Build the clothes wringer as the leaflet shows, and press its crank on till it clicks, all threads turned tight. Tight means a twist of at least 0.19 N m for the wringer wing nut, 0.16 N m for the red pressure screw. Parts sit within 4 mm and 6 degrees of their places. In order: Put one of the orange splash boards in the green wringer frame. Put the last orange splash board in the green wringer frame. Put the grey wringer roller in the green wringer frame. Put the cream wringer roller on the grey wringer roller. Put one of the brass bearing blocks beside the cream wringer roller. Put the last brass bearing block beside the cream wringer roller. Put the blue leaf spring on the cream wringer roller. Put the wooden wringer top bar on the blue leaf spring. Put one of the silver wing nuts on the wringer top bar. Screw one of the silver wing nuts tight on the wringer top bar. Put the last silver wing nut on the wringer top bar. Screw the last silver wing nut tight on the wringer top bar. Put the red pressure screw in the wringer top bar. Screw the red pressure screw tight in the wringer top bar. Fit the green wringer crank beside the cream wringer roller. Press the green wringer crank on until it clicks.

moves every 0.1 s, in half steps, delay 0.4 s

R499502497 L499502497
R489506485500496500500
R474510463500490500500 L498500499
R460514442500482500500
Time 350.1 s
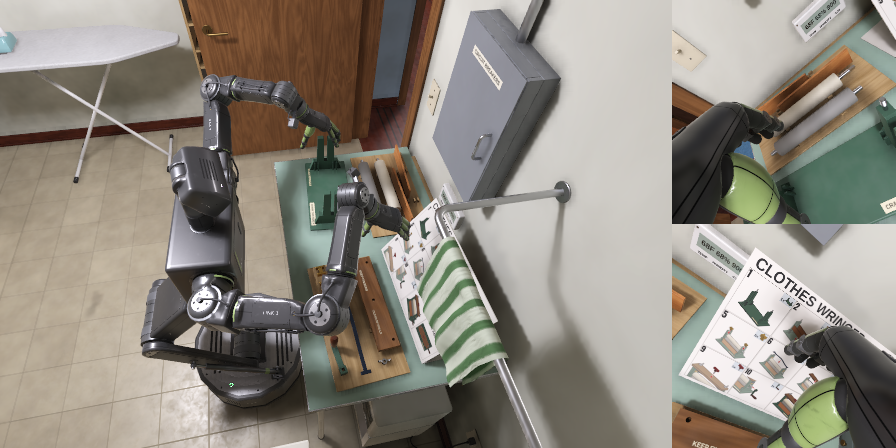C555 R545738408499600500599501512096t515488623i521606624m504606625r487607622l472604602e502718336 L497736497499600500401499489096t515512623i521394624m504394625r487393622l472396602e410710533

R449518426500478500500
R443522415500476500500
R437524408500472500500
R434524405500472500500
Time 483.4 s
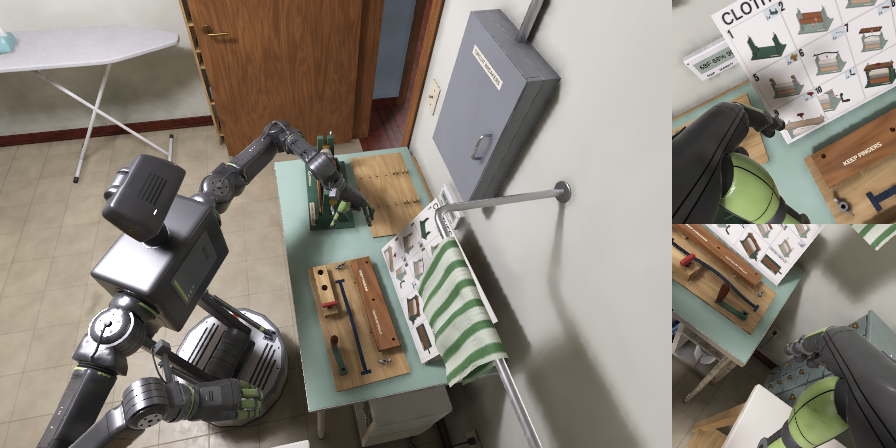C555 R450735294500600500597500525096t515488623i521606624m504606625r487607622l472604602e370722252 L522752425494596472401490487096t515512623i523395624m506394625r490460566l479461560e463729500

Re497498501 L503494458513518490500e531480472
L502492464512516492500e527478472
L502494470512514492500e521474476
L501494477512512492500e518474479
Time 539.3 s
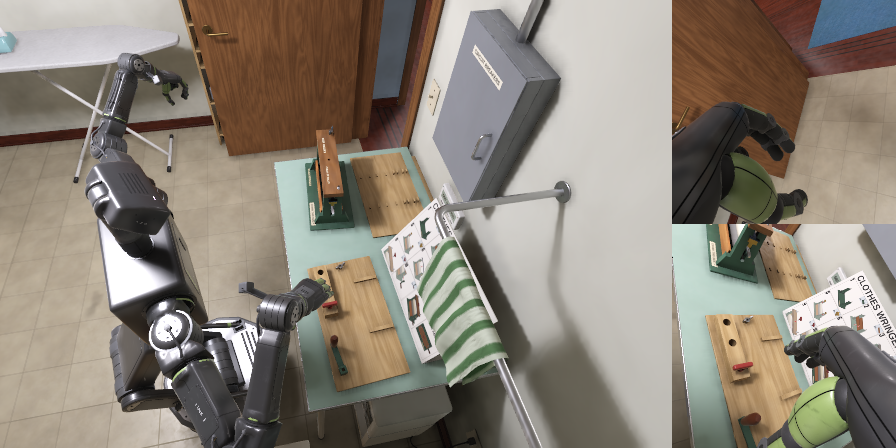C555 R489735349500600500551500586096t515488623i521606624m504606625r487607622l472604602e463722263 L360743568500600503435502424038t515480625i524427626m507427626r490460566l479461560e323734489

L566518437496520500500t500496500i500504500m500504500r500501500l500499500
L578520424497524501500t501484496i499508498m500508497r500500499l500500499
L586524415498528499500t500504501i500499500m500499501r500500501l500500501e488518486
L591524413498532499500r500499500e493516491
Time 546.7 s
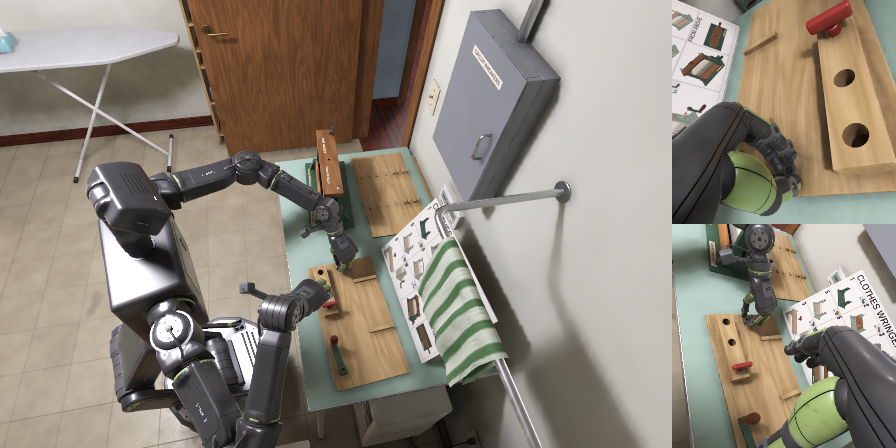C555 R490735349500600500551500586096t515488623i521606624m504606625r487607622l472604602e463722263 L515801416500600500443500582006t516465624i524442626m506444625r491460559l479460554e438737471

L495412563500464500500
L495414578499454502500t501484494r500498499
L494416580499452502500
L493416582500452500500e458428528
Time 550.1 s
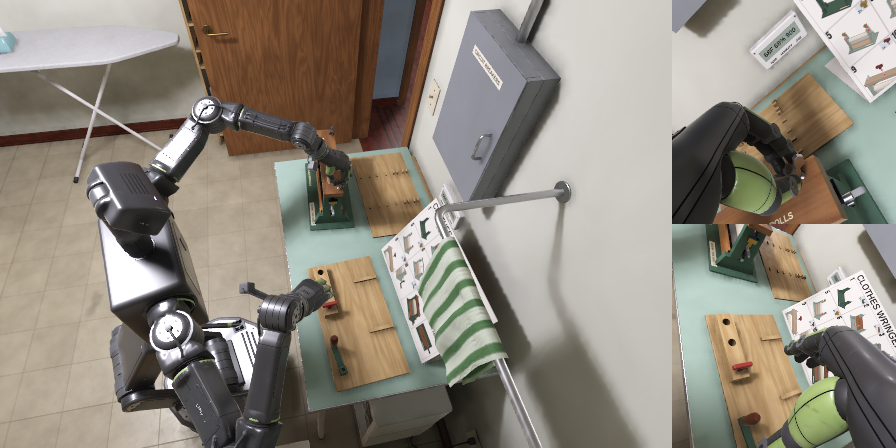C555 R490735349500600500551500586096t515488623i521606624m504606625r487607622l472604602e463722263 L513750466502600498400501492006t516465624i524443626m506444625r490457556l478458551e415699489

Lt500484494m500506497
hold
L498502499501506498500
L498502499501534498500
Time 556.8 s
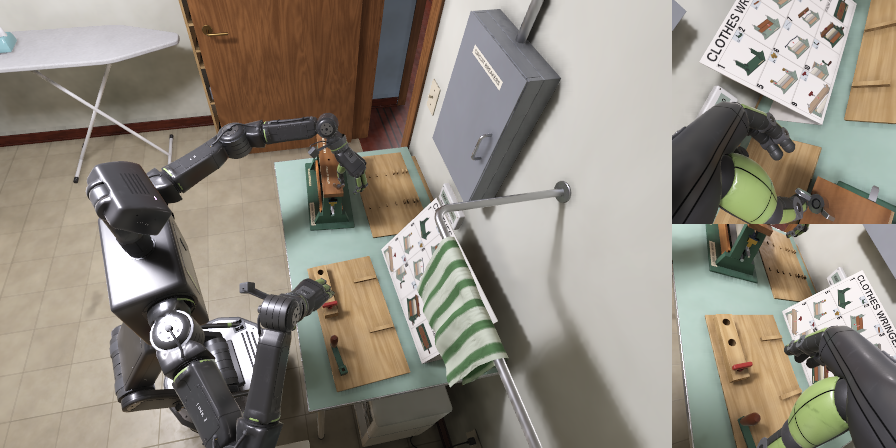C555 R490735349500600500551500586096t515488623i521606624m504606625r487607622l472604602e463722263 L523752462500600497419502558041t513483624i524427625m507426625r490460566l479461560e431716480

L470502513t504501500e470494524
L476502525t502503500
L486502529t501504501
L498502530t500504501
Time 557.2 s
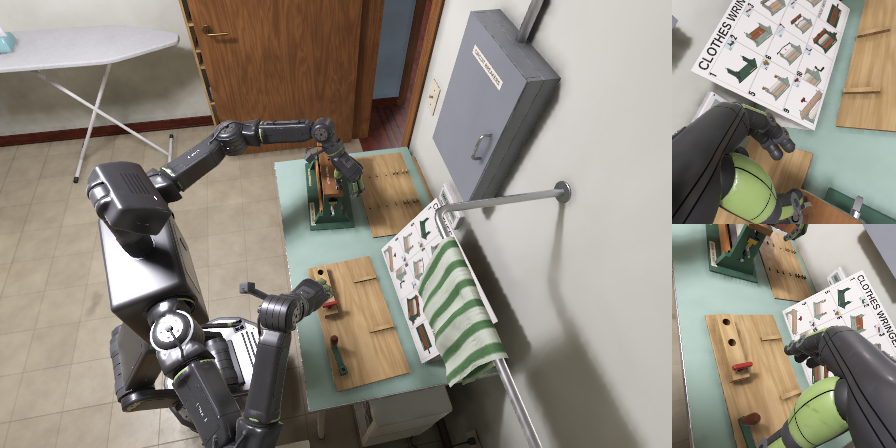C555 R490735349500600500551500586096t515488623i521606624m504606625r487607622l472604602e463722263 L519752458500600497419502558035t513477624i524427625m507426625r490460566l479461560e427716484

L510502528t499504501
L519502521
L524502510t498502500
L527500498t497500500
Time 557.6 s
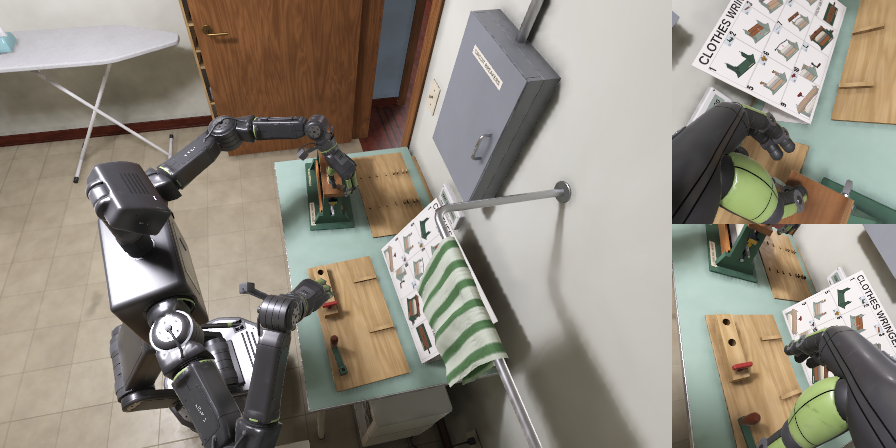C555 R490735349500600500551500586096t515488623i521606624m504606625r487607622l472604602e463722263 L515751461500600497419502558035t517477624i524427625m507426625r490460566l479461560e423716488

L527500488
L520502478t497498499
L510502472t498497499
L497500471t499496499
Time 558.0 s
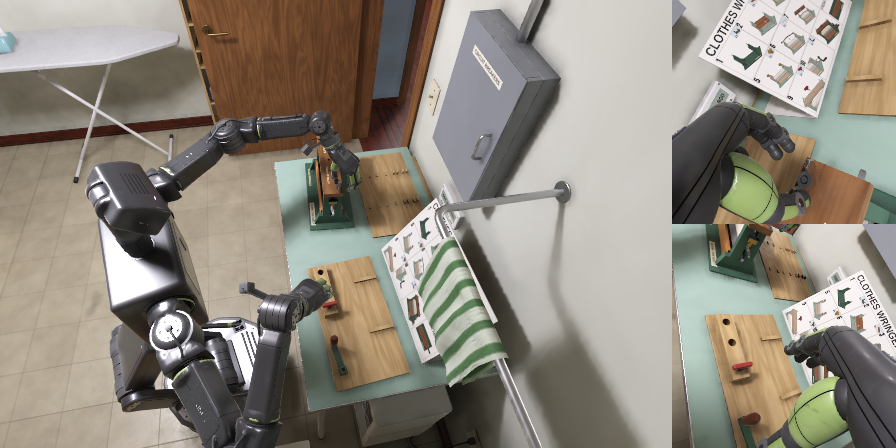C555 R490735349500600500551500586096t515488623i521606624m504606625r487607622l472604602e463722263 L517752466500600497419502558040t517481625i524427625m507426625r490460566l479461560e426717485

L487500470t501496500
L476500479t503496500
L469500487t504497500
L468502499
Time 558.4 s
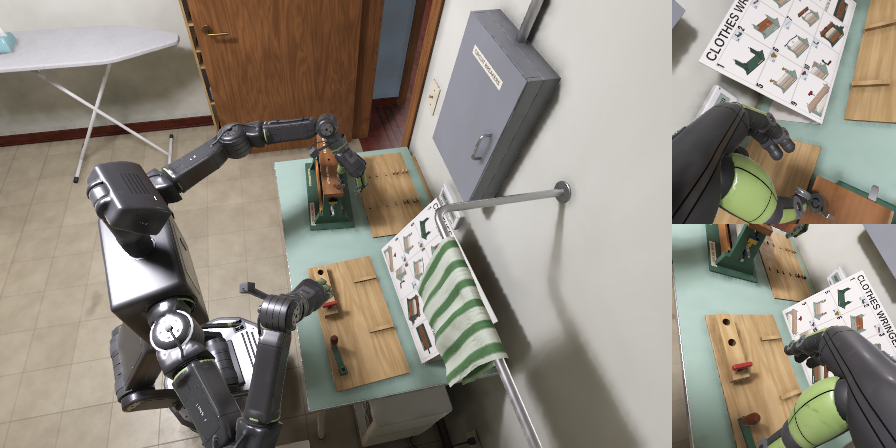C555 R490735349500600500551500586096t515488623i521606624m504606625r487607622l472604602e463722263 L523752463500600497419502558041t513483624i524427625m507426625r490460566l479461560e431716480

L469502511t504501500e470492524
L477502523e480494517
L486502529t502503501
L496504529t500504501
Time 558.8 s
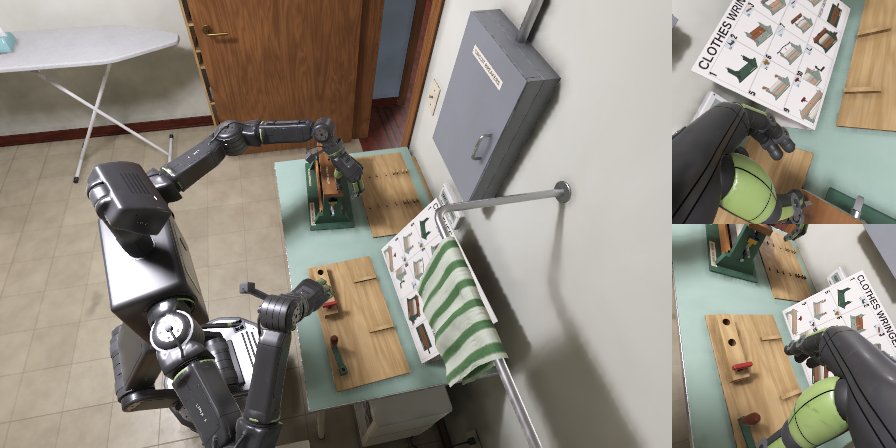C555 R490735349500600500551500586096t515488623i521606624m504606625r487607622l472604602e463722263 L520752458500600497419502558036t512478624i524427625m507426625r490460566l479461560e427716484

L507504529t499504501
L517500522t498503500
L525500513
L524500504t497501500
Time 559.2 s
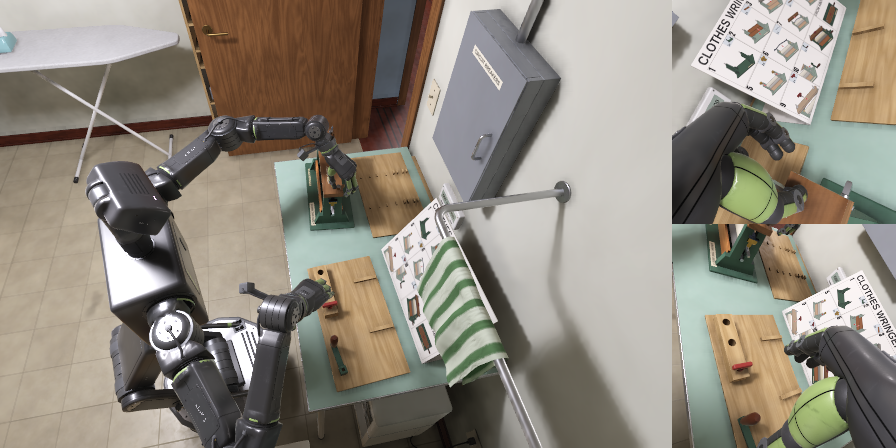C555 R490735349500600500551500586096t515488623i521606624m504606625r487607622l472604602e463722263 L515752462500600497419502558035t517477624i524427625m507426625r490460566l479461560e423716488

L521500496
L513500495t495496499
Lt494493499
Lt493489499
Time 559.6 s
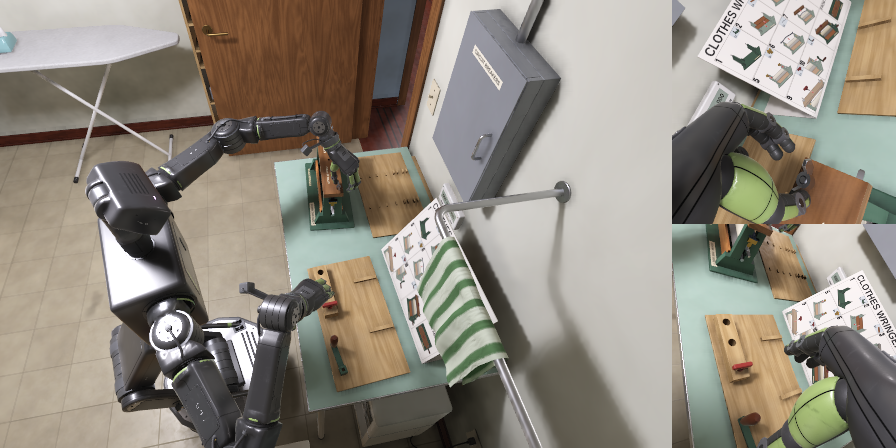C555 R490735349500600500551500586096t515488623i521606624m504606625r487607622l472604602e463722263 L518752466500600497419502558040t518482625i524427625m507426625r490460566l479461560e426717485

Lt493488499
Lt492486498
L504502500501500498500t492485498
L512502497t492484498
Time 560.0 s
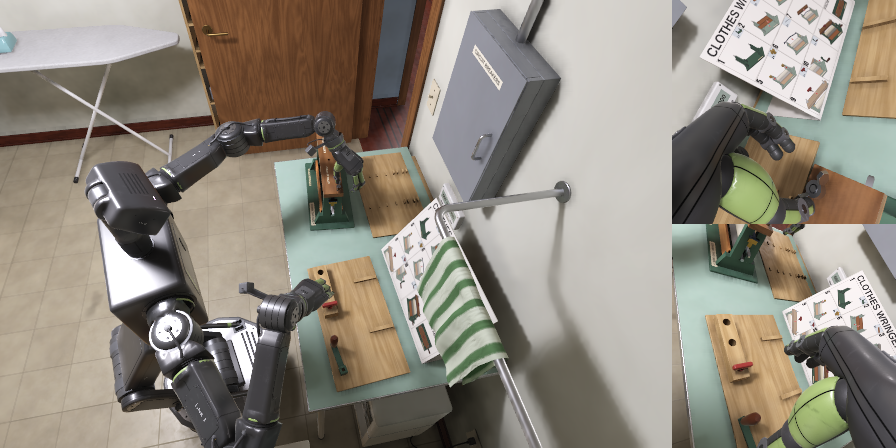C555 R490735349500600500551500586096t515488623i521606624m504606625r487607622l472604602e463722263 L520752466500600497418502558047t519488625i524427625m507426625r490460566l479461560e429717482

L518500493t492483497
L517500492t492481497
Lt492479496
Lt492476496
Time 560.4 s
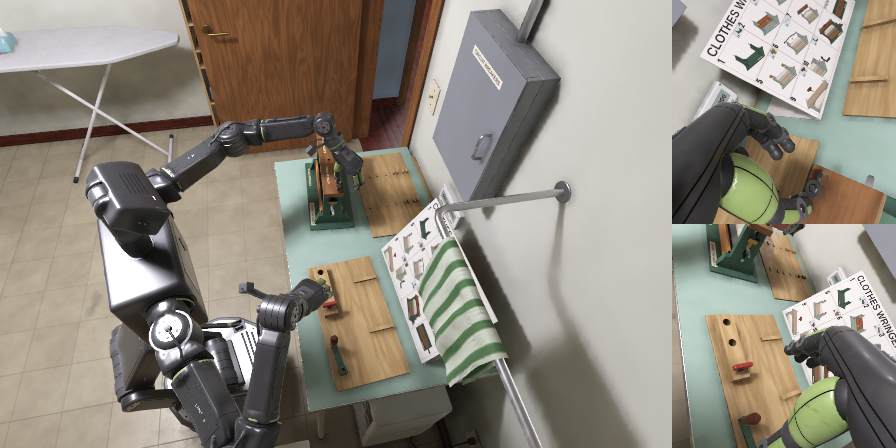C555 R489735349500600500551500586096t515488623i521606624m504606625r487607622l472604602e463722263 L520752466500600497418502558045t517487625i524427625m507426625r490460566l479461560e429717482

Lt492474495
Lt492473495
Lt493471494
L510500491t494471494
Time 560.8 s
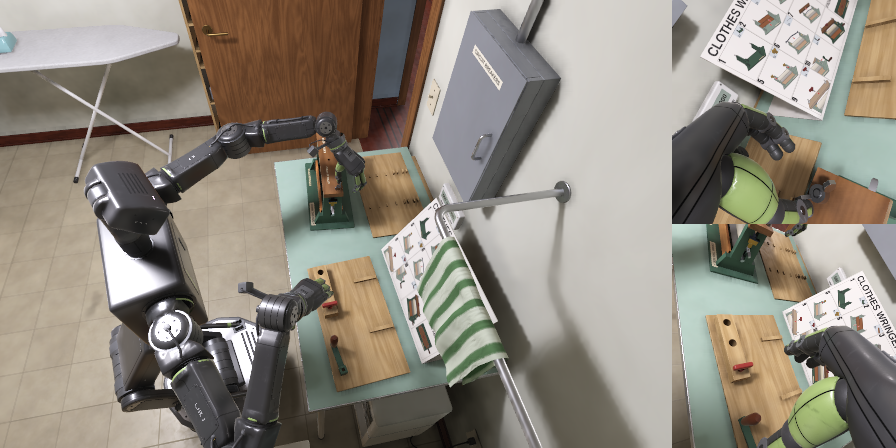C555 R489734349500600500551500586096t515488623i521606624m504606625r487607622l472604602e463722263 L522752465499600497418501557047t517489625i524427625m507426625r490460566l479461560e431716480

L512500488t495470493
Lt495469493
L514500488t496468493
Lt497467492
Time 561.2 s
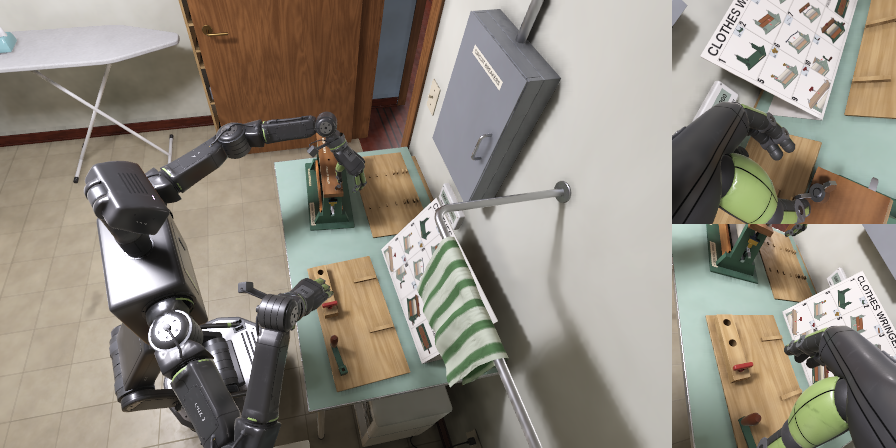C555 R489734349500600500551500586096t515488623i521606624m504606625r487607622l472604602e463722263 L522752466499600497418501557045t514487625i524427625m507426625r490460566l479461560e431716480

Lt497466492
Lt498465491
L508500492t498464491
L499500497
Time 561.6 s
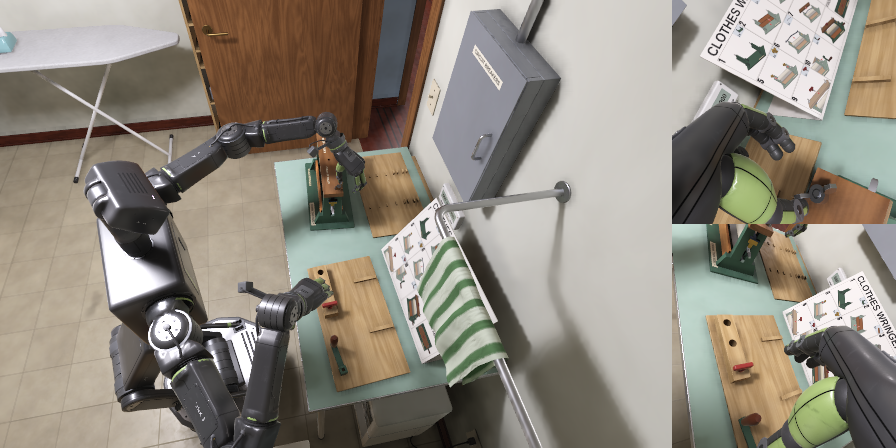C555 R489734349500600500551500586096t515488623i521606624m504606625r487607622l472604602e463722263 L522752465499600497418501557045t513486625i524427625m507426625r490460566l479461560e431716480

L493498501t499466491
L488494502
L492478494t501493499i500504500m500505500
L496450483499504497500t502503500
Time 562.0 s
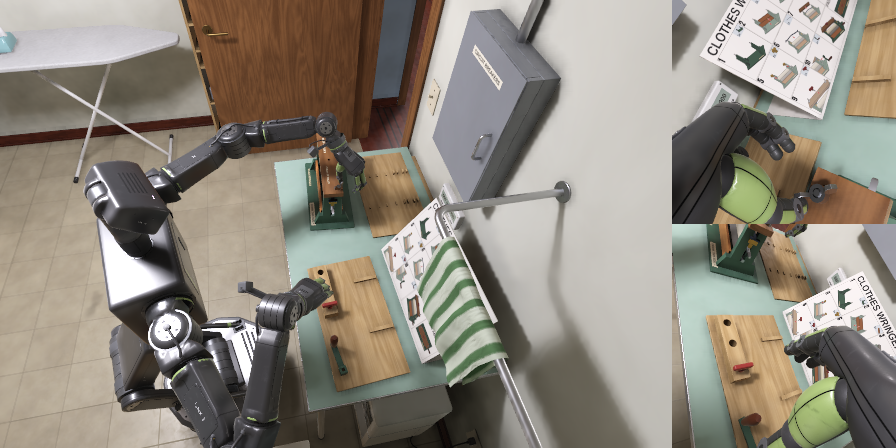C555 R489734349500600500551500586096t515488623i521606624m504606625r487607622l472604602e463722263 L522752466499600497418501557042t513484625i524427625m507426625r490460566l479461560e431716480

L496446453501510498500t504506501i499504500m500505500e505470489
L489476419502518501500t503494499m499502499r500500499l500499499e502480490
L480510398500524500500t502490499i499502500r500500498l500499498
L480536389500526500500t501495499i500503499m500503499r500500499l501500500
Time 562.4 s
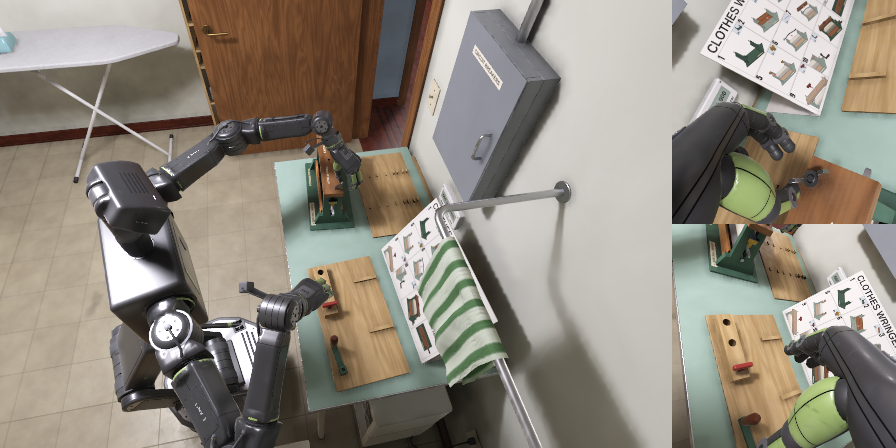C555 R490735349500600500551500586096t515488623i521606624m504606625r487607622l472604602e463722263 L519751467500600497418501557029t511471623i524428625m507427625r490460566l479461560e427716484

L482550390500524500500t502485495i499511497m500510497r500500498l501500499
L481554387500526500500t499507502i501499501m500499501r500500501l500500501e518520484
L481554387500526500500m500496502l500500501
L481554386500526500500
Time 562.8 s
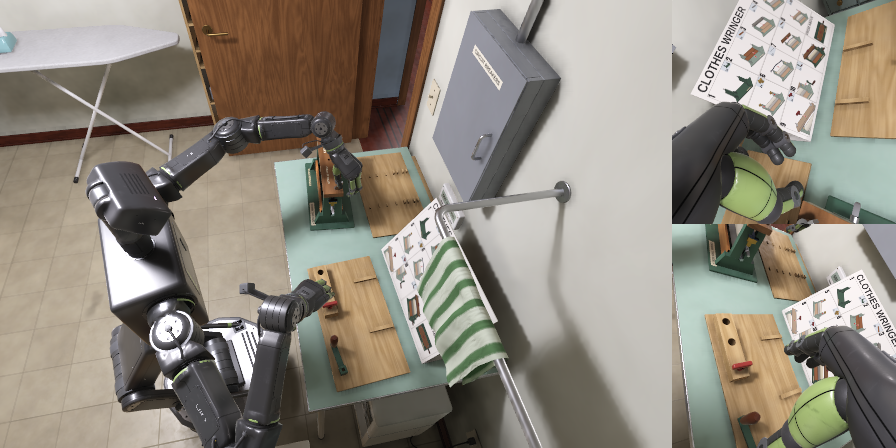C555 R490735349500600500551500586096t515488623i521606624m504606625r487607622l472604602e463722263 L518745455500600498424502565024t515471623i523432625m506432625r490459566l478461559e428713482

L481554387500524500500
L480556389501524498500
L480556389501526498500e533520453
L482554390500526500500
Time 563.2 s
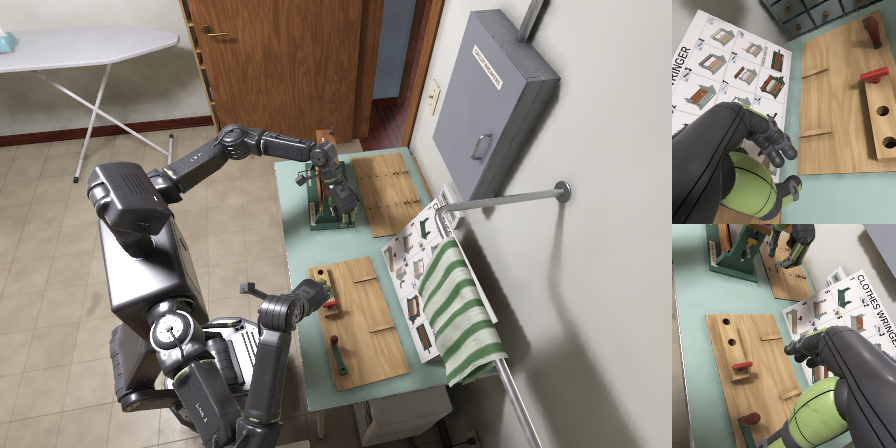C555 R490735349500600500551500586096t515488623i521606624m504606625r487607622l472604602e463722263 L513756428499600498440501580020t515469624i524434625m506434625r490460565l479461559e432718479

L483552393500524500500
L483550402501522498500
L484542415501520498500
L486534431500516500500
